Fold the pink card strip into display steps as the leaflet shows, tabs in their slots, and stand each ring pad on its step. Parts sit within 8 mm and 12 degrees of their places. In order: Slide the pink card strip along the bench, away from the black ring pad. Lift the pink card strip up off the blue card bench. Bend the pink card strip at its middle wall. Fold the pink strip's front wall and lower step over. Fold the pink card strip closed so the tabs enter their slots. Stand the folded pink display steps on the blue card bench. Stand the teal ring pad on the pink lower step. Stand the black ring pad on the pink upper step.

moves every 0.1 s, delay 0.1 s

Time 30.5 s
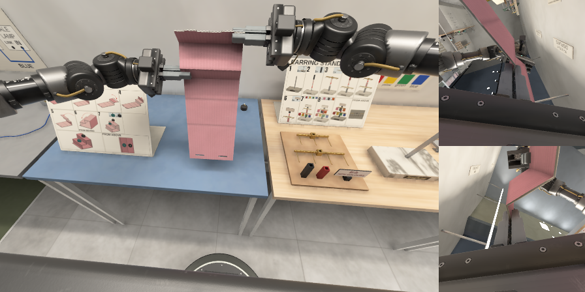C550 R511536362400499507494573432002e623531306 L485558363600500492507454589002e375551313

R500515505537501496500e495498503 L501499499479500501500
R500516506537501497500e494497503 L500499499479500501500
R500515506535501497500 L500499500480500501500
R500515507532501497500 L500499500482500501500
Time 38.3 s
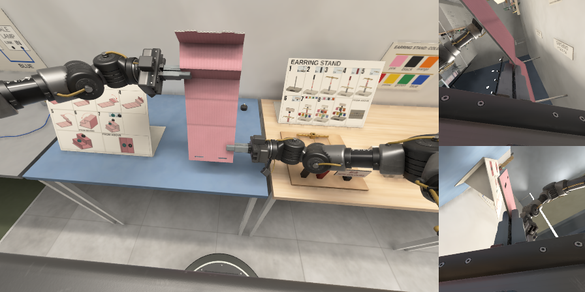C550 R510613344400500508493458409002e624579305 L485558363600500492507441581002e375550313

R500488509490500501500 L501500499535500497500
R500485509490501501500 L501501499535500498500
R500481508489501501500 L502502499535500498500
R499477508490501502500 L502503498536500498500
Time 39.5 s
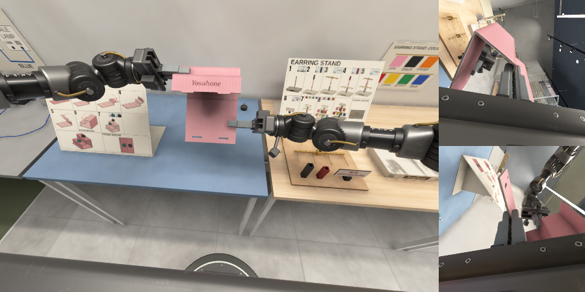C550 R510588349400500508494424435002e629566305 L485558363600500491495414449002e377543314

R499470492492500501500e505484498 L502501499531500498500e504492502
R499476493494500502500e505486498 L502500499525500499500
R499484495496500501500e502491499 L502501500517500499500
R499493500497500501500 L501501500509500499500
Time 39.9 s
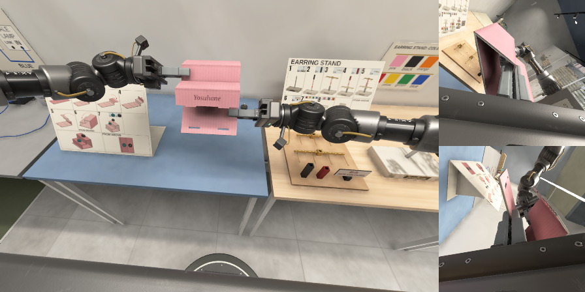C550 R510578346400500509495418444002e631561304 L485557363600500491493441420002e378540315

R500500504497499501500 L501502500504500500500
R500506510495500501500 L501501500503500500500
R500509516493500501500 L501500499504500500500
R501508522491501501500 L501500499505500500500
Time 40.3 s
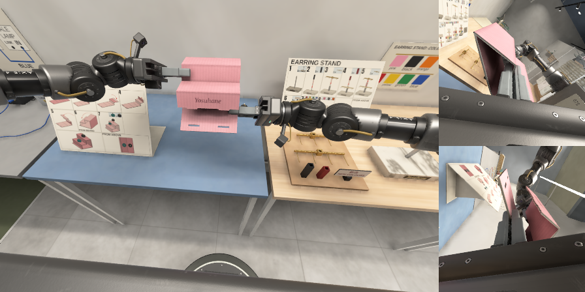C550 R510579348400500508496415448002e630562305 L485558363600500492493447416002e379540315

R502505527489501501500 L501500498505501500500
R502499530489501501500 L501500498505501499500
R502495532489501501500e489498509 L501501498505501499500
R502488532489501501500 L501501499505501500500
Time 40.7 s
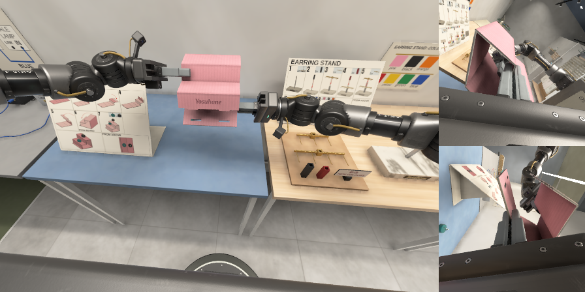C550 R511580358400500507497409460002e625564308 L485558363600500492493453412002e378539315

R502483531489502501500 L501500499505501500500
R502477529490501501500 L501500499505500500500
R501473526490501501500 L501500499505500499500
R501470523491501501500e491496506 L500500499505500499500
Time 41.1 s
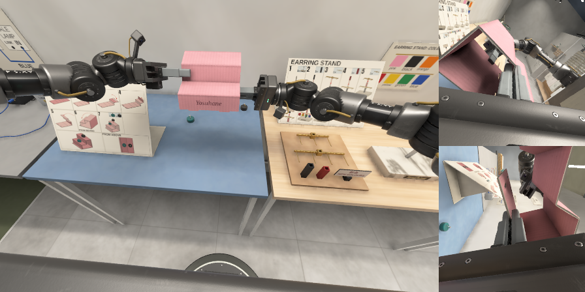C550 R512573370400500507498404473002e620561312 L485558363600501492493460409002e379539315

R501470519491502501500e493501504 L500500498505501499500
R501476513493502501500e496502502 L501500498504501500500
R501482508495501501500e497501501 L501500499
R500491504e498500501 L501500499
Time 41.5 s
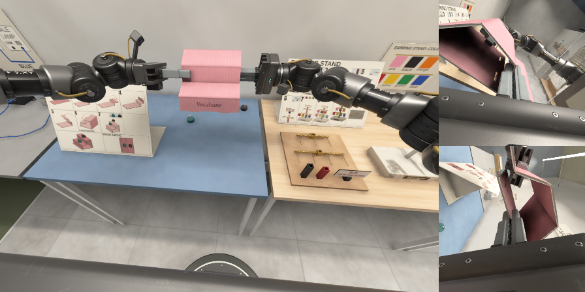C550 R513563377400500507498401483002e618561313 L485558363600500492492466406002e379539315

R500495502
hold
R500501500
R500508498
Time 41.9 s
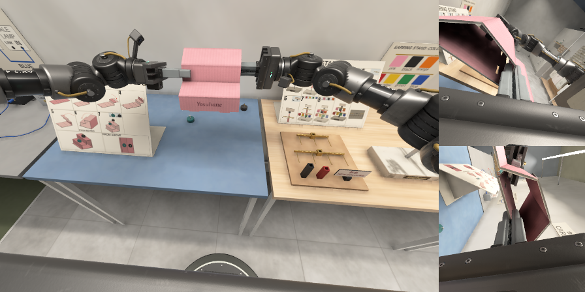C550 R513561377400500507499401484002e617560313 L485558363600500492493466406002e379539315

R500517496e503517496 L500500499499501500500
R499529489501501500500e506527493 L500500499497501500500
R498538482502501500500 L501500499496500500500
R498539474 L501499499499500500500
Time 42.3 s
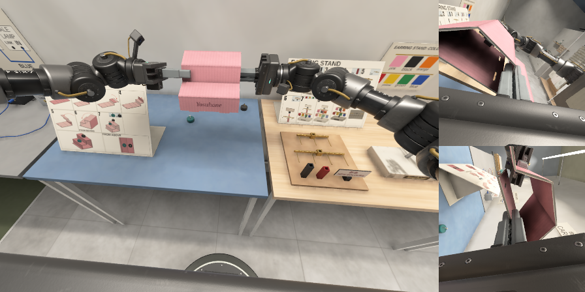C550 R513569374400500508498401483002e620569311 L485558363600501491492463407002e379539315

R497533469 L501498499505500499500
R497522466 L501499499515500498500e500502501
R497514467 L500499499523500497500
R497506474 L500499500523500497500
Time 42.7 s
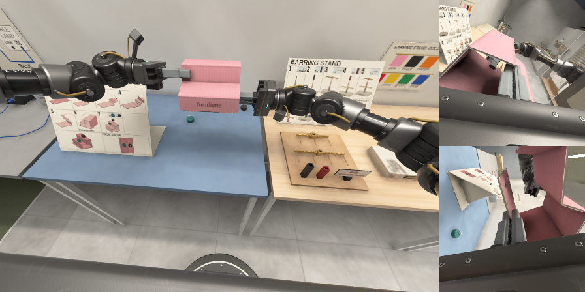C550 R512580363400500509499402482002e625576306 L485558363600501492492474404002e379539315

R498502482 L500500500517500498500
R499500491 L501499500509500499500
L501499500
hold
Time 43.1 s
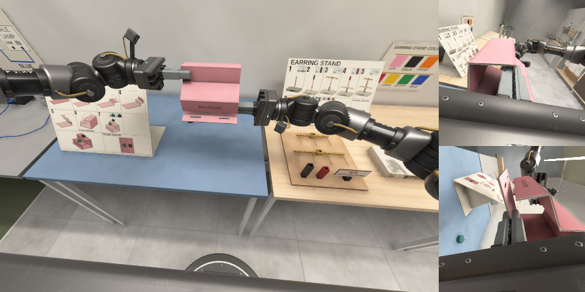C550 R511581357400500509499402482002e627577304 L485558363600501492492493401002e379538315

hold
R499498501 L500500500502500499500
R499495502 L500500500503500499500
R500492502 L500500500506500499500
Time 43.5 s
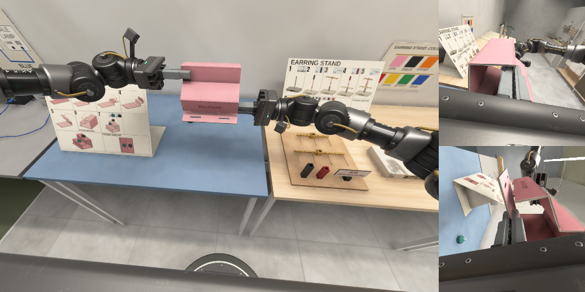C550 R511580357400500509499402482002e627576304 L485558363600501492492495400002e379539315

R500491502 L501499499509501499500
R500491502 L501499499511501499500e499505500
R499490501e500492502 L501500499512500499500
R499491501 L500501500512500499500e497507499
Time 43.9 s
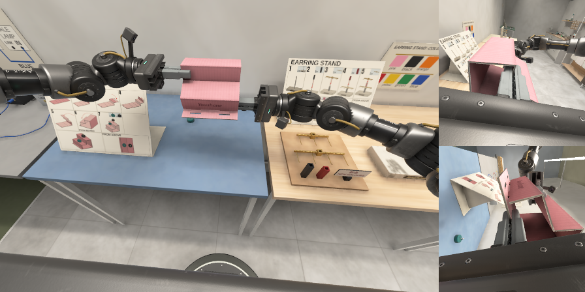C550 R511577358400500509498402482002e627574305 L485558363600500492492509401002e378539315

R499491500 L500501500512500499500
R499493500 L501502499510500500500
L501500499508500500500
R500496502 L502500499
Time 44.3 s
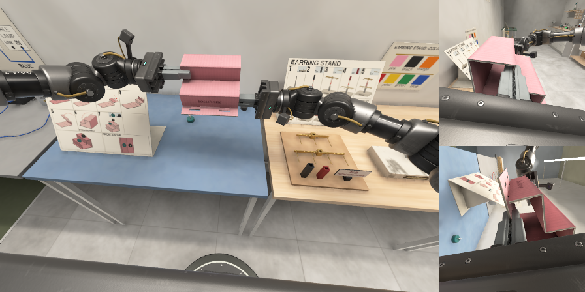C550 R511575358400500508498402482002e627572305 L485558363600500492492523403002e378540314

R500498504
R500498506
R499498507499500500500
R499498507
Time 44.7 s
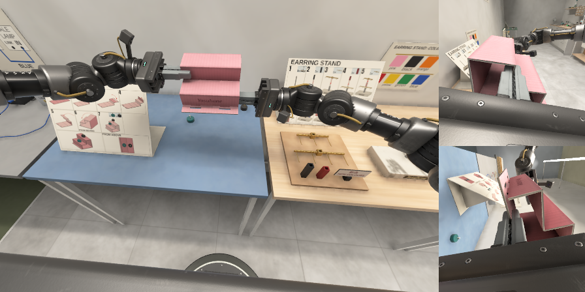C550 R511574360400500508498402482002e626572306 L485558363600500492492524403002e378540314

R500498506
R500498506
R500497505
R499496503
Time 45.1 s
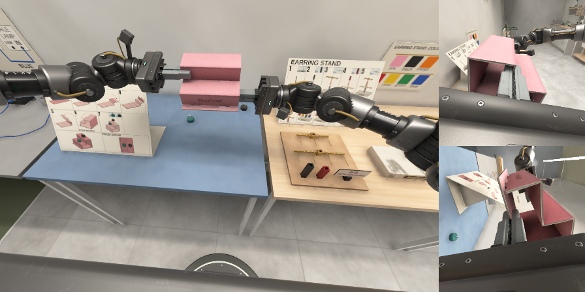C550 R512574362400500508498402482002e625571307 L485558363600500493493524403002e378540314

R499495501
hold
hold
hold
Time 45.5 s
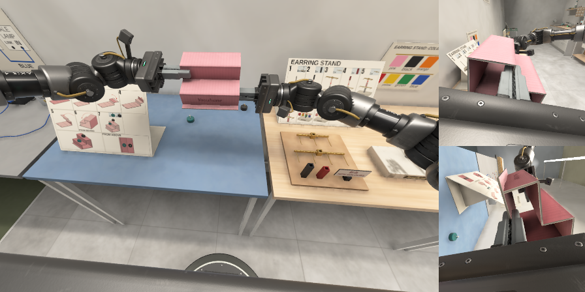C550 R512573362400501508498402483002e625571307 L485557363600499493493524403002e378540314

R499500498 L501502499498501501500
R499503496500501501520 L501502499496501501500
R499503496 L501502499496501501500
hold
hold
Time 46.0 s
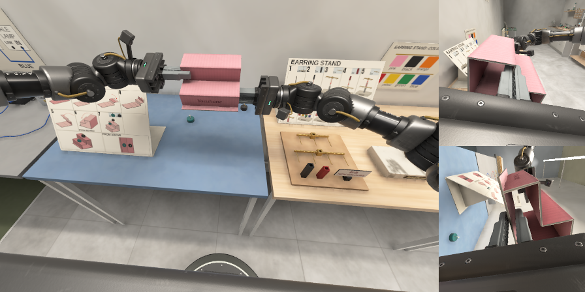C550 R511574361400500508498402482022e626572306 L485558363600500491492520402002e378541315

R501500500 L500499500
R507500500
R514500499500500500508
R525500498
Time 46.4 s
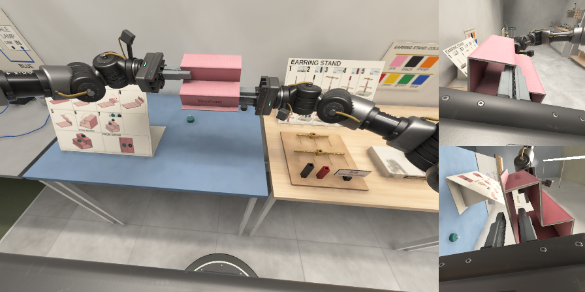C550 R513574361400500508498402483022e627572305 L485558363600500491492520402002e378541315

R532500497500500500511e519495485
R530500497
R522500498
R511500499
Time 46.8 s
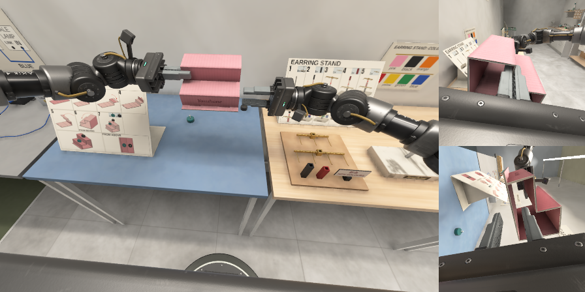C550 R524574360400500509498402483033e633571300 L485558363600500491492520402002e378541315

hold
hold
hold
hold
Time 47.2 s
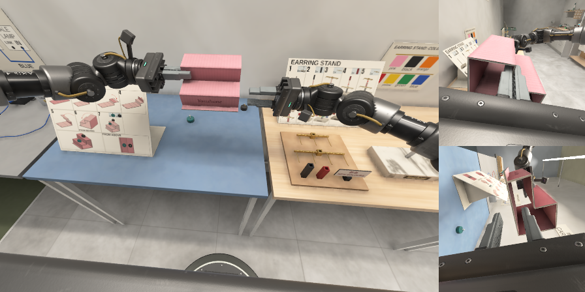C550 R526574360400500509498402483033e634571299 L485558363600500491492520402002e378541315

hold
B500500501
B504500508
B510500521
R498501501 B517501537
L497502503 B523501551
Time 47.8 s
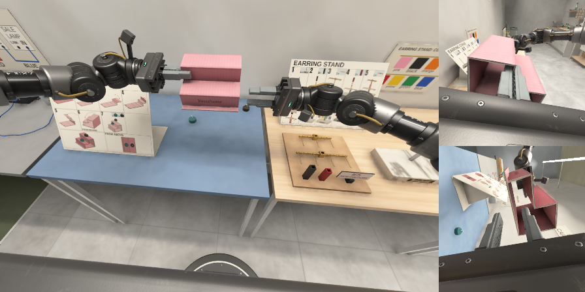C550 R525574360400500509498402482033e632571303 L485558363600500491492520402002e376541314

R496501502 B528502562
L497500501 B532502570
B534502574
L499499499 B535502575
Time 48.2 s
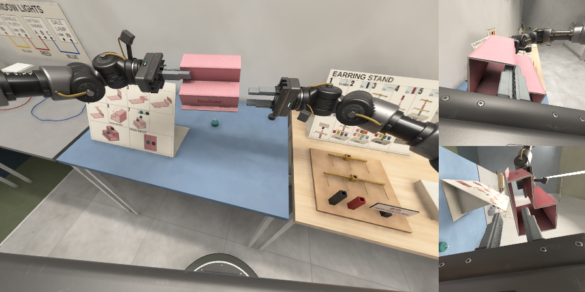C550 R525574360400500509498402483033e632571305 L484558363600500491492520402002e376541313

B533502572
B530502567
B526502557
B520501543
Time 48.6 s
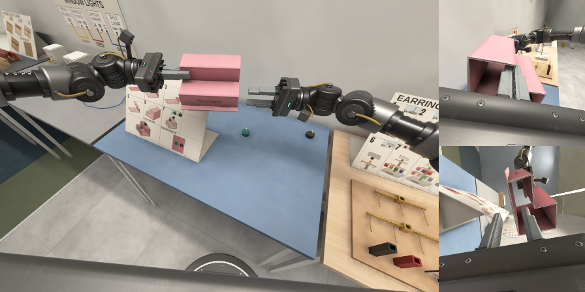C550 R525574360400500508498402483033e633571302 L484558363600500491492520402002e376541313

L502499498 B513501528
R503499498 L504499498 B506500512
R504499497 L504498498
hold
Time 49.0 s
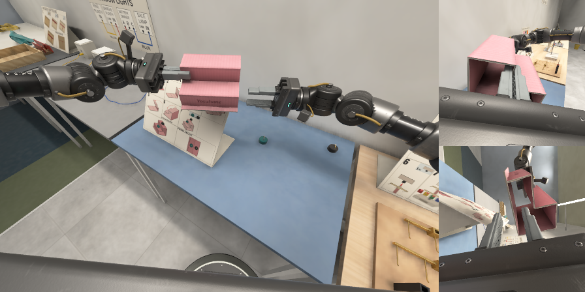C550 R525574360400500508498402483033e634571299 L485558363600500491492520402002e379541314

hold
hold
R499500501
hold
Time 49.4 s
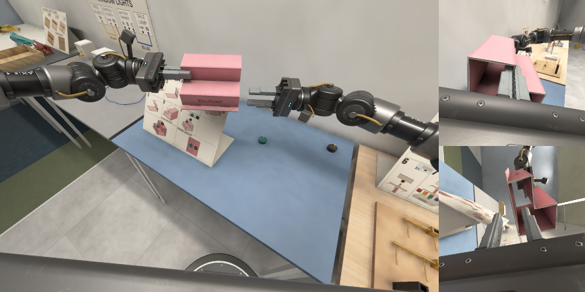C550 R526574359400500509498402483033e634571299 L485558363600500491492520402002e378541315

hold
R509500499 L505505495
R517501499 L509512491499501500500
R530504499502500497500 L517522483498502500500
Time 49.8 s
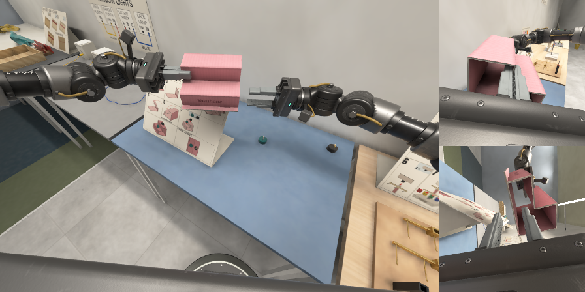C550 R527574359400500509498402483033e636571297 L486559362600500491492520402002e379541315

R536508501505500493504 L524529477498503500500
R535519507511500484500 L530537471498503501500
R525530513517499476509 L531539470497503501500e512520512
R516538518521496469500 L530540470497503501500e513524513
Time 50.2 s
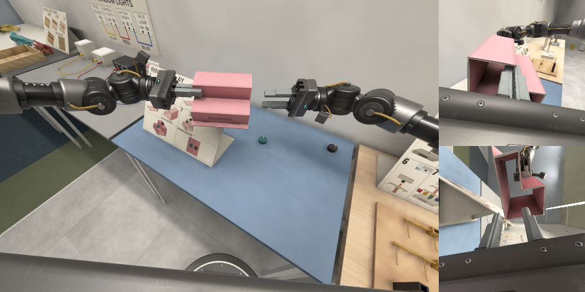C550 R540579361401513509485405473042e640563294 L495571353599500488488517402002e382547319

R511543521523494465505 L530540470497503500500e517524513
R511544522523491463500 L530540469498503500500
R512544521522488463505e467453526 L531540469497503500500
R514543521520486463500 L531539469497503501500
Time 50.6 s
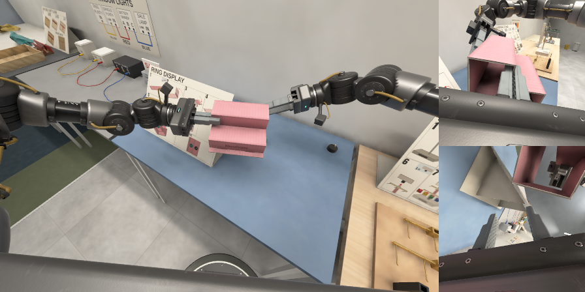C550 R545596369416553511451433444052e631546303 L508587341599500484484513402002e390557324

R514543522518484462505 L531539470497503501500
R514542521515481462500 L530539470498503501500
R513541521513480463503 L530540470498503501500
R512542518510482468500 L530540470497503501500e529538506
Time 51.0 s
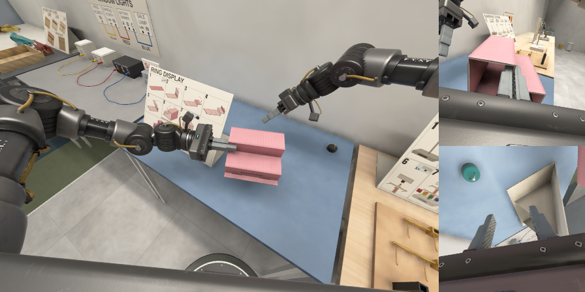C550 R551613377449585511445477420060e611533314 L520603329598500479480509403002e401568329

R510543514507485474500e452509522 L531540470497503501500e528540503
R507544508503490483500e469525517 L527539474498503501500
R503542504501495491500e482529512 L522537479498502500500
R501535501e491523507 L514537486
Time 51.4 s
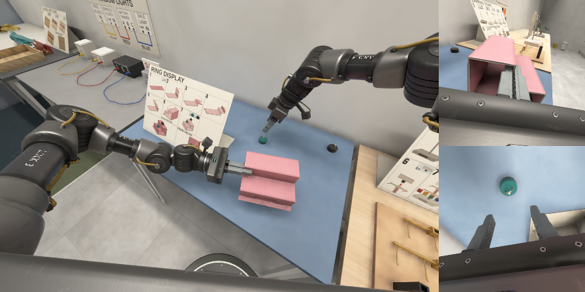C550 R555629383475596511457499410060e597540321 L531618318597501475475506403002e412583330

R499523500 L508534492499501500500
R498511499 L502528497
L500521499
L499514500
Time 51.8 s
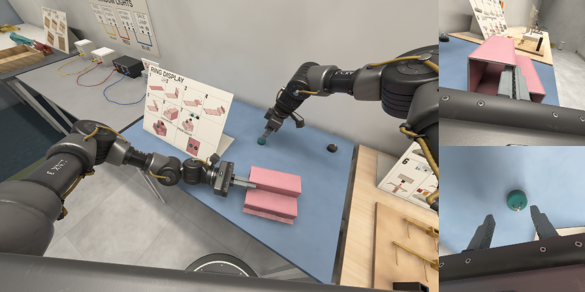C550 R555637383477597511457500410060e596544322 L534631315597500474474505404002e416592328

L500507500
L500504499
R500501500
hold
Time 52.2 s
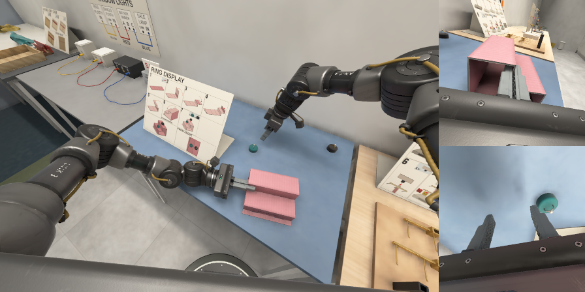C550 R555637383477597511457500410060e596544323 L534633315597500474474505403002e416593328

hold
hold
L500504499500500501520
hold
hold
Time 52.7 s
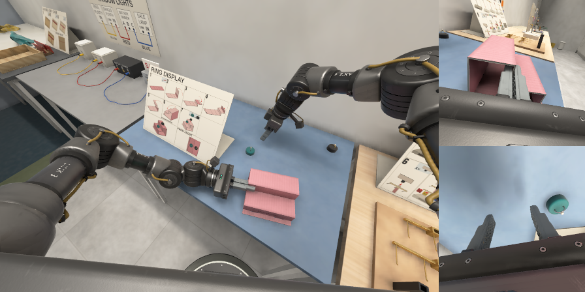C550 R555638383477597511457500410060e596544323 L534633315597500474474505403004e416593328

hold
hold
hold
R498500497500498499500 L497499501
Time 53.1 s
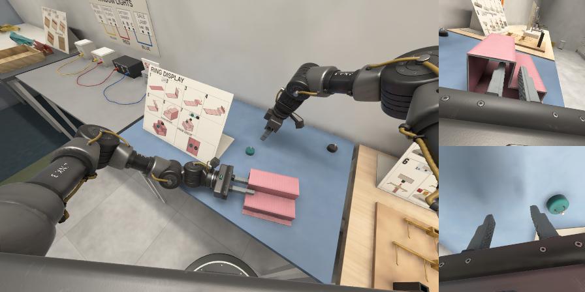C550 R555637383477597511457500410060e596544322 L534634315597501474474505403022e416593327

R493500493500496497500 L491499503
R485500485499492494500 L481497505500500500504
R477499477498488490500e478495505 L470495507
R471499471497485487500 L461490507
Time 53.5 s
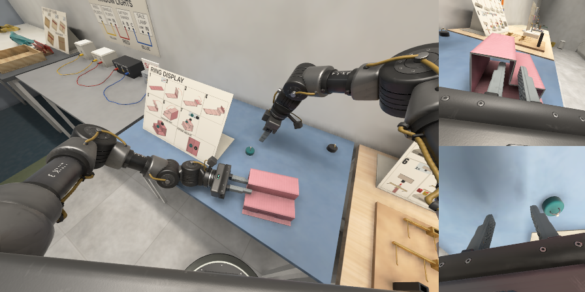C550 R551638379481598509464501407060e591542323 L529633316597501474474505403026e410590326

R468500468496484486500 L456484506e457485488
R473500473496486488500 L456474503e454479486
R480499479496489491500 L456467500e454471486
R489499487497493495500 L456461498e456464485
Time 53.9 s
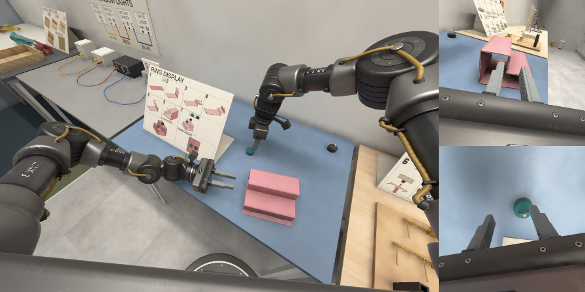C550 R540637368497600502484501401060e578538325 L513626318597501475475505403026e394582322

R496500494 L457460497e454468478
L458460497e454473472
L459462498
L466468498
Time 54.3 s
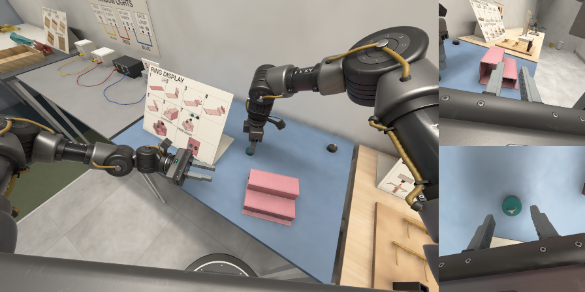C550 R538637366500600500488500401060e576538325 L495610317597501475475505403026e375570312

L476477498
L487487499
L494494500
hold
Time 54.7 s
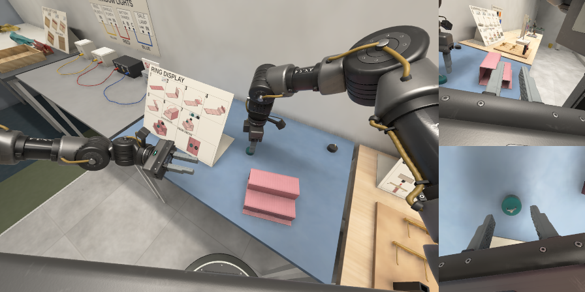C550 R538637366500600500488500401060e576538325 L486602317597501475475505403026e369565307

hold
hold
R500505500500502500500
R500511500500503500496
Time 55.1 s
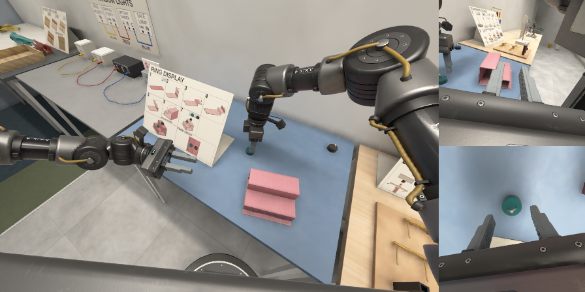C550 R538638366500600500487500401060e576538325 L486602317597501474474505403026e369565306

R500519499500503500500 L501500500
R500522499501502499495
R500520500
R500515500
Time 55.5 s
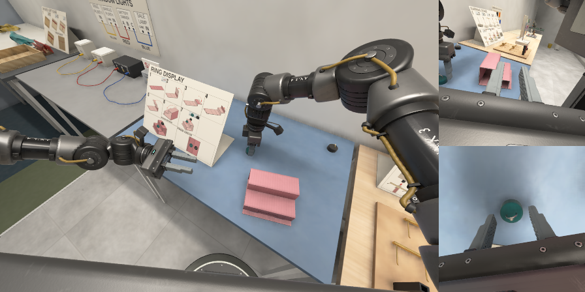C550 R538645365501600500484500401055e575544326 L486602317597501474474505403026e369565306

hold
hold
R500500500
R500500500500500501478
hold
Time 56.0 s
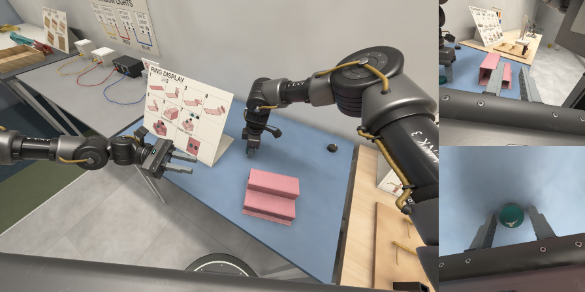C550 R538647366500600501484501401055e575546326 L486602317597501474474505403026e369565307

hold
hold
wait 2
R500500500500500500494
hold
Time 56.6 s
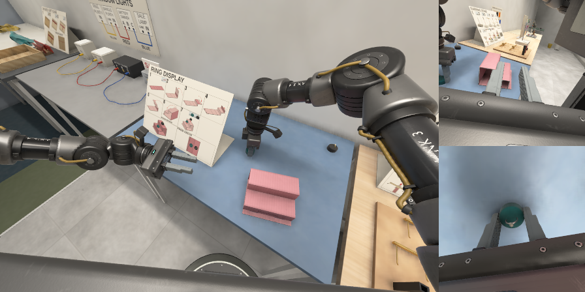C550 R538647366500600500484500401038e575546326 L486602317597501474474505403026e369565307

hold
R500492499
R500482499
R501466500
R501455499e503465494
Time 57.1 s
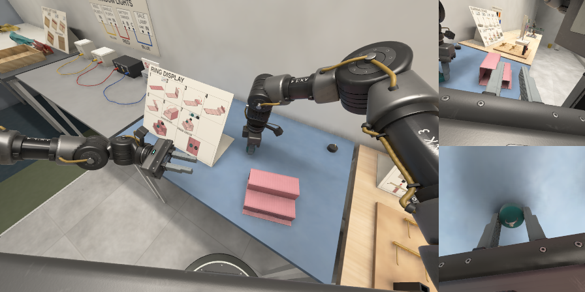C550 R538641365500600501484501401038e576541326 L486602317597501474474505403026e369565306

R500448497500498500500
R501451490499494499500
R503461478499485499500
R505475465499476500500
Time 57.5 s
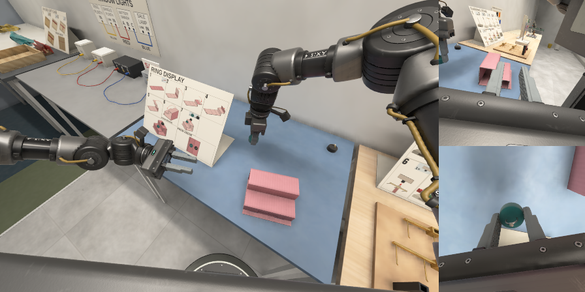C550 R539622362500600501493501400038e579526322 L486602317597501474474505403026e369566307

R506489452500467500500
R507496444500461500500e525478487
R508499440499458500500e521481488
R508500439499458500500e518485489
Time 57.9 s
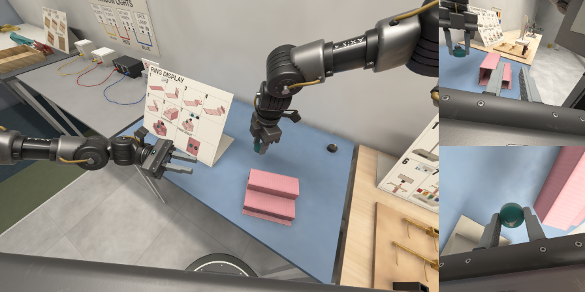C550 R541619341500600501541501409038e588518317 L486602317597501474474505403026e369566307

R507500439499458500500e515487490
R507501440499459500500e510490492
R507502442499460500500e506491494
R507505445499462500500
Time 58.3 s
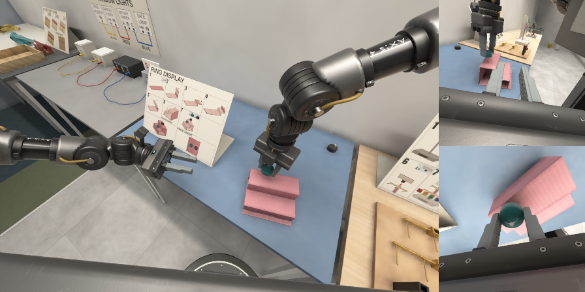C550 R544620318500600501584500445038e593513314 L486602317597501474474505403026e369565307

R505511457499470500500
R503519471499480500500
R501528485500490500500
R500532494500496500500
